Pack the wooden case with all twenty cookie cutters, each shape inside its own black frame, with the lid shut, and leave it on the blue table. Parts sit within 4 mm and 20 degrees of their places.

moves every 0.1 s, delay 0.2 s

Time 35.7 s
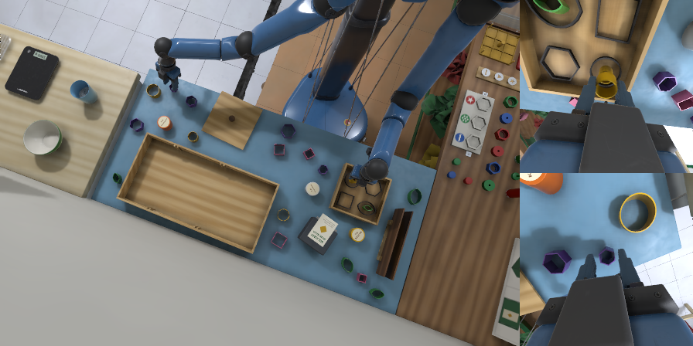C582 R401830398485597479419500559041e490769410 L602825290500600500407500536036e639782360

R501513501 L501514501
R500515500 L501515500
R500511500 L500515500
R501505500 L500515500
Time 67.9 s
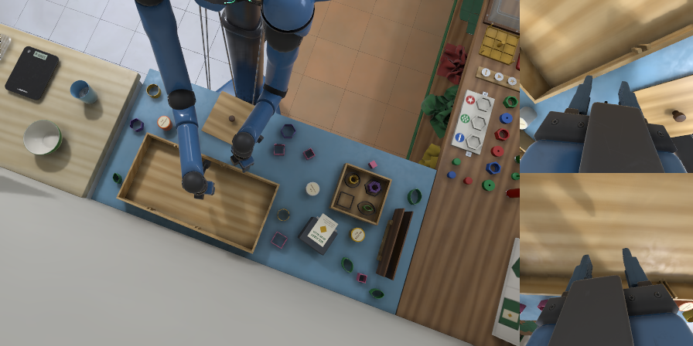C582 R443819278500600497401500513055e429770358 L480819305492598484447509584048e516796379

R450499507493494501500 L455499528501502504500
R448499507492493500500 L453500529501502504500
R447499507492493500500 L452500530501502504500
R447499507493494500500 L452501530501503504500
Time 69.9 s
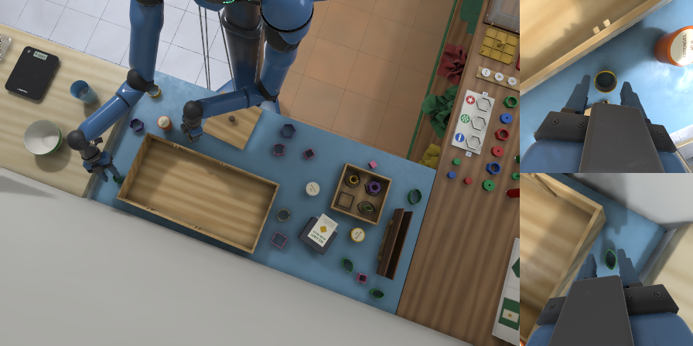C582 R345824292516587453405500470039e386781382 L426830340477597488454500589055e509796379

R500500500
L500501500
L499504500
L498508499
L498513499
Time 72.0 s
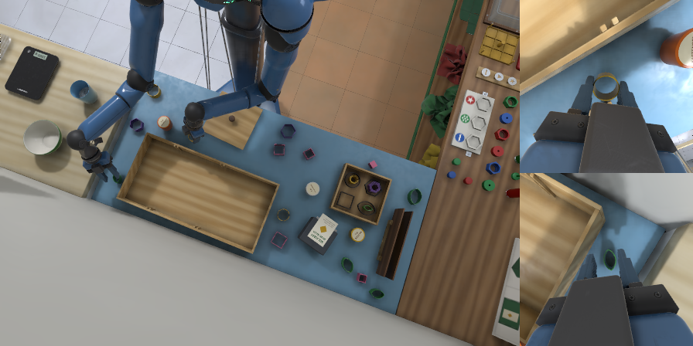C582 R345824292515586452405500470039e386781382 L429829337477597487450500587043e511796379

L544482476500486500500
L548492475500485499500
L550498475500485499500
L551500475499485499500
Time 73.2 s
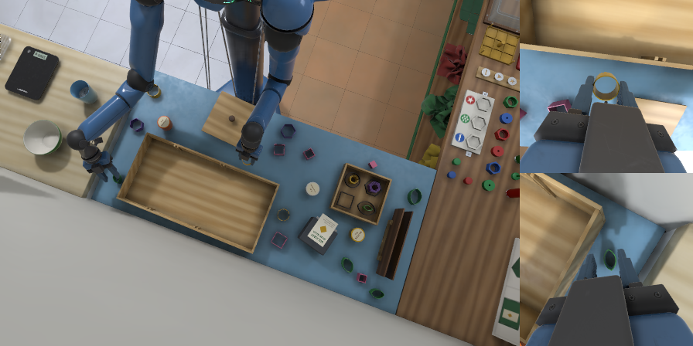C582 R345824292515586452405500470039e386781382 L490820309489596476408499540043e522796391

L554501484500484499500
L555501485500484499500
L555501486500485499500
L555501487500485499500
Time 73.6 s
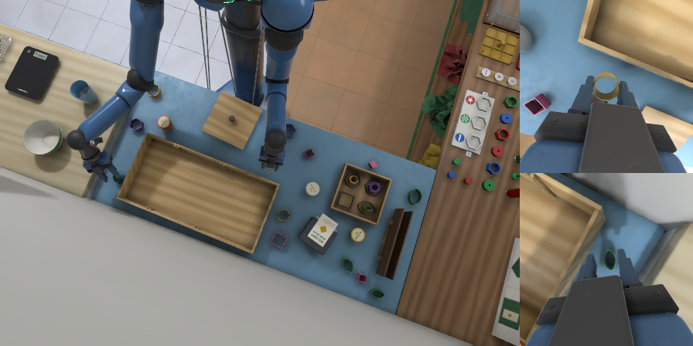C582 R345824292515586452405500470039e386781382 L513820302495597475402499517043e518796390

L556501488500484499500
L556501489500484499500
L556501490500484499500
L556501491500485499500
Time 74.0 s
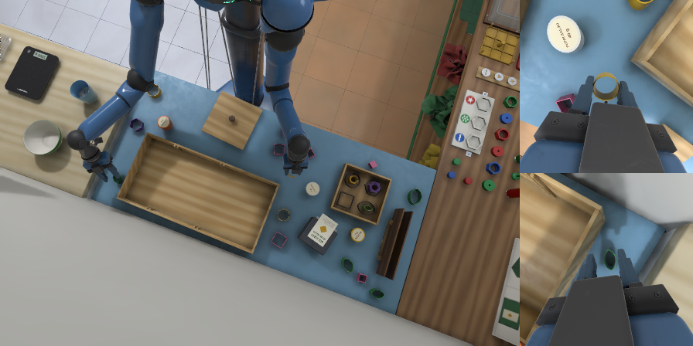C582 R345824292515586452405500470039e386781382 L538821296501597474400499494043e518796383

L556501492500485500500
L556501494500484500500
L556501495500484499500
L557502495500485499500
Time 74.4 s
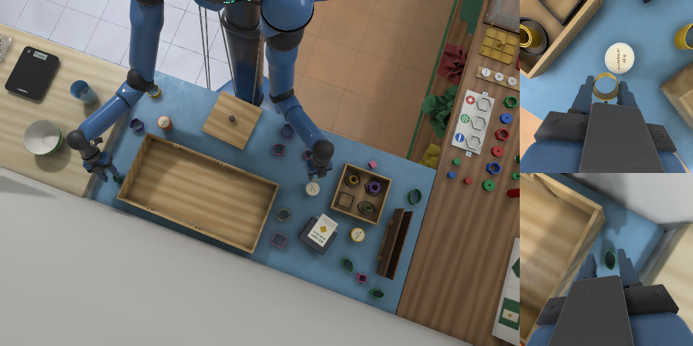C582 R345824292515586452405500470039e386781382 L562821292506597475404499471043e523796373

L557503496500485499500
L555505498500485499500
L549506498500487499500
L541505499500489499500
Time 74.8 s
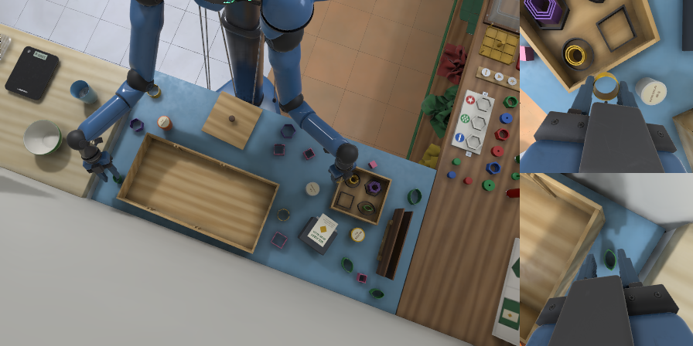C582 R345824292515586452405500470039e386781382 L586822291512597477413499450043e532793364

L528504500500492499500
L517503500500495500500
L508501500
hold
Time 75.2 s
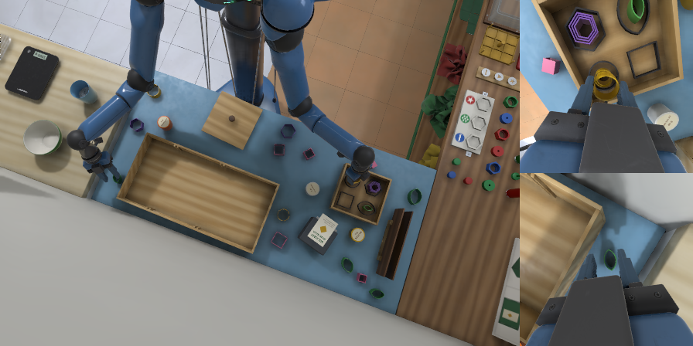C582 R345824292515587452405500470039e386781382 L602825290516597480421500438043e540790359

hold
R499509501 L499505500500500499500
R498519501500501501500 L499511500
R498519501 L499514500
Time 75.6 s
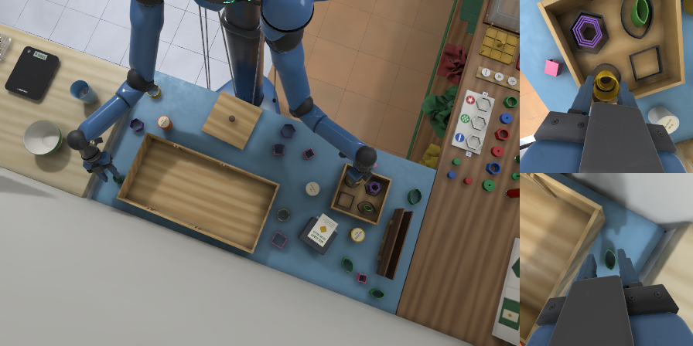C582 R345824292515586452405500470039e386781382 L603825290516597480422500437043e541790358

R500515500 L499514500
R500514500 L500515500
R500515500 L500515500
R500510500 L500510500
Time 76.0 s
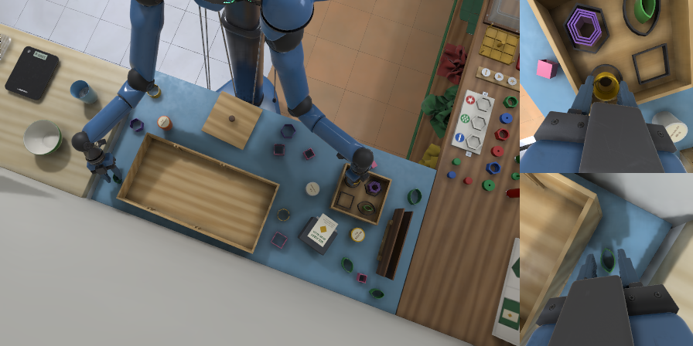C582 R344833292514587452404500471039e386782382 L603831290517597480422500437043e540790359

R500505500 L500505500
hold
hold
hold
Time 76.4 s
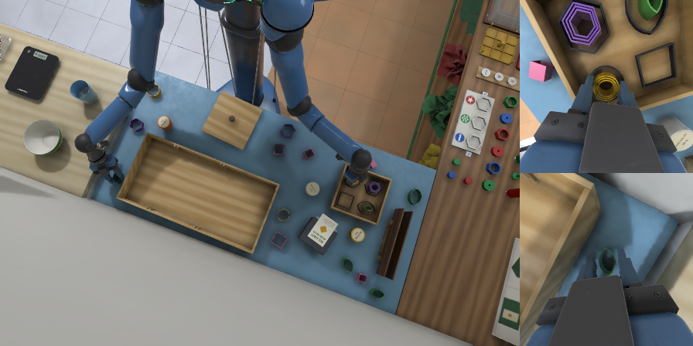C582 R344837292514587452404500471039e386782382 L603835290517597480422500437043e539791360

hold
R500500500500500500461 L500500500500500500512
hold
hold
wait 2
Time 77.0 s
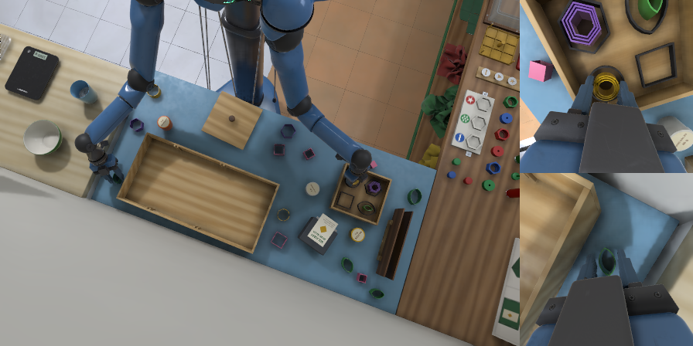C582 R344837292514587452404500471031e386782382 L603835290517597480422500437046e539791360

hold
R500499501 L500499500
R500494501 L500493501
R500488500 L500485501
R500477500 L500472500
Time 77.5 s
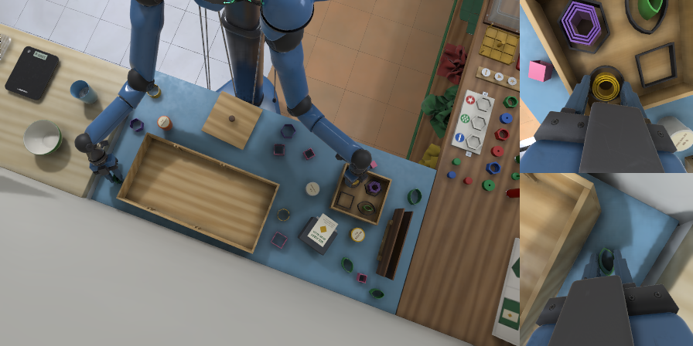C582 R344836292514587452404500471027e386782382 L603835290517597480422500437055e539791360

R500467500 L501461499499500499500
R500463500 L501452499497500497500
R500465500 L501446499495500496500
R500474500 L501444499494500495500
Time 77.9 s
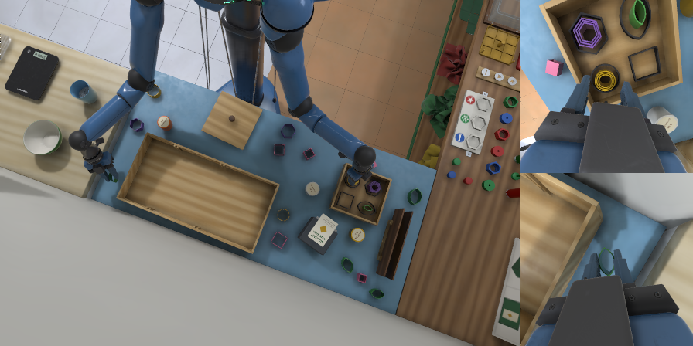C582 R344825292514587452404499471027e386782382 L603821290518596478422500437055e540790358

R500484500 L502445499494500494500
R500492500 L502449499495500495500
L501456499495500496500
L501469499497500497500
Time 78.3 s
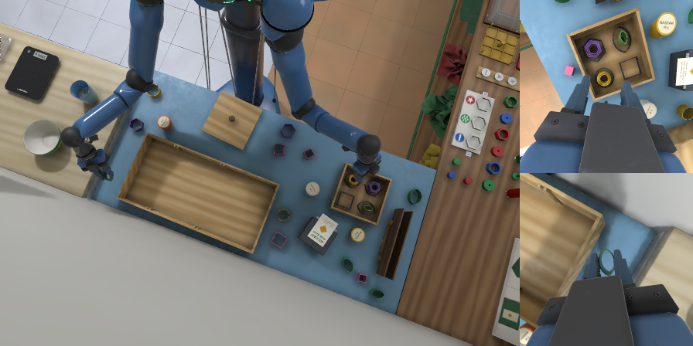C582 R344815292514587452404499471027e385781381 L603796290526592470422501437055e543788356

L501481499498500498500
L501491499
hold
L500500501
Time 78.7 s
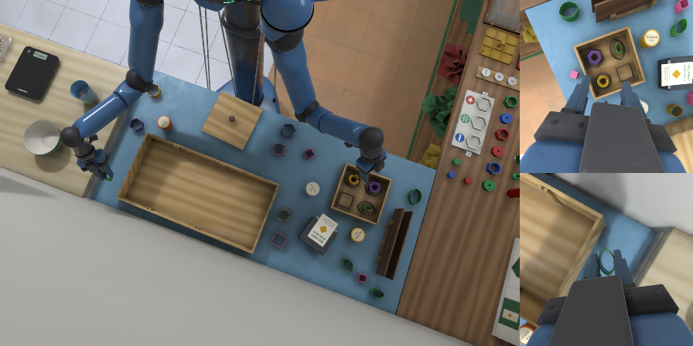C582 R344815292514587452404500471027e385781381 L604784289530589466422501437055e546786352

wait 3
B500501500
B499505502
B498512505
B497518508
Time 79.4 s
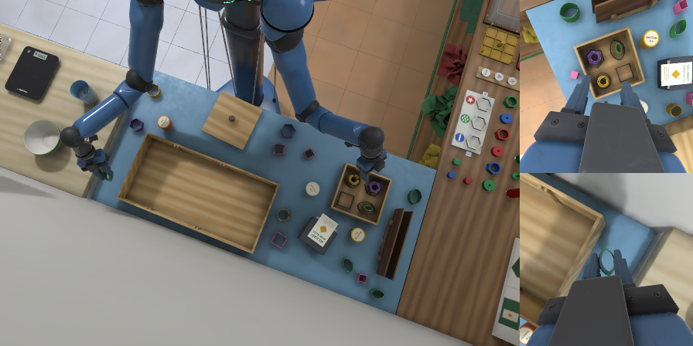C582 R344815292514587452404500471027e385781381 L604784289530589466422501437055e547786352

L504502499 B496524510
B494530512
B493535514
B493539516
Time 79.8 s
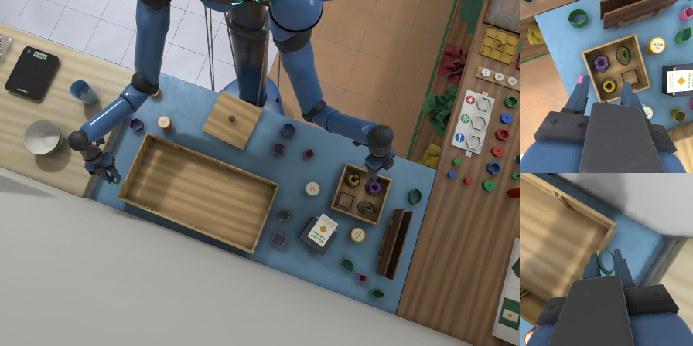C582 R354815288516587452405500468027e393781378 L613784291531589466424502435055e555786352

B492543517
B491546518
B490549520
B490551522
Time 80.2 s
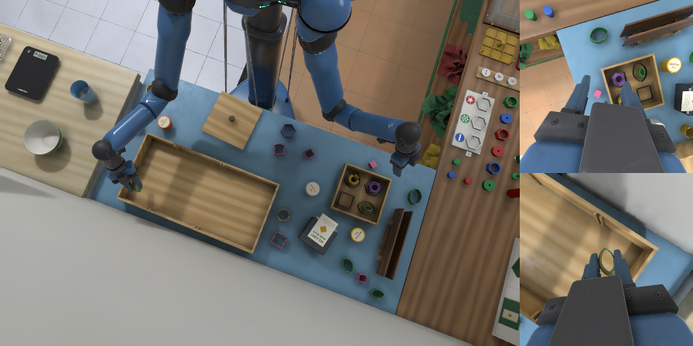C582 R378815280518587453407500464027e413781371 L637784295532589468427502432055e576786353

B490552522
B490553522
B489554522
B489553521
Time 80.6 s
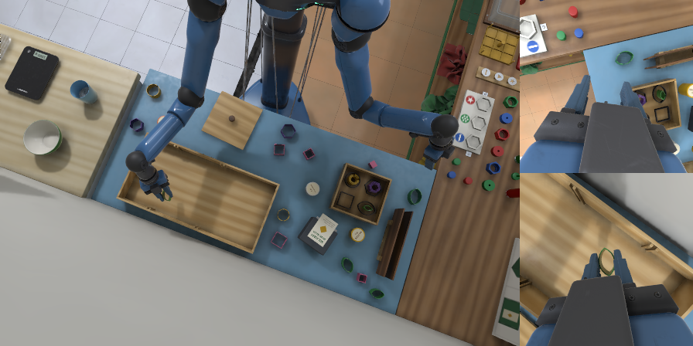C582 R410815270521587455409499458027e438781364 L668784302534589470431501427055e602786357

B490551521
B491549520
B491546519
B492543518
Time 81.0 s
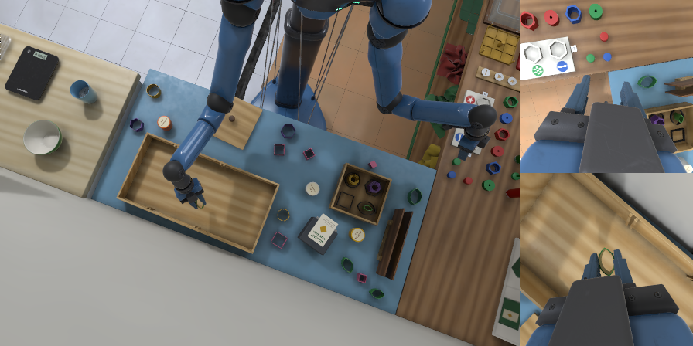C582 R444815263523587456412499452027e466781358 L699784311536589472436501423055e630786362

B493539516
B493534514
B494528512
B496523510
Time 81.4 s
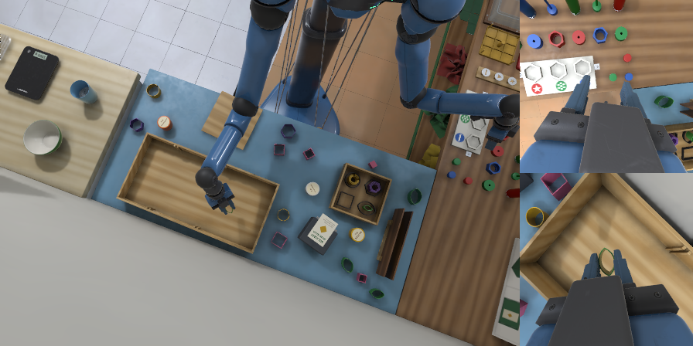C582 R472815258526587457415499447027e489781354 L724784321537589474441501419055e652786367

B497518507
B498512505
B499506502
hold
